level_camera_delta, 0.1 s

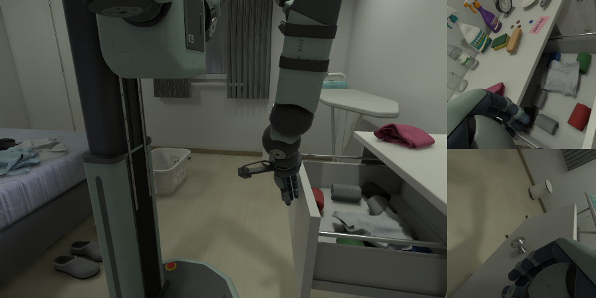R 153 304 533, 24 97 -5, 16 1 99, 6, tips 13 30 105, 17 49 105, 4 49 105, -10 50 103. L 262 41 797, -20 98 3, -79 -18 58, 33, tips 12 -17 105, 17 -62 105, 3 -62 106, -10 -62 102. Base. Camera 1066, 0 32 95, 100 0 0

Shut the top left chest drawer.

R546499491497500485499t500500500i500500500m500500500r499500500 L500500500500500500499t500500500i500500500m500499500r500500500 B500500500
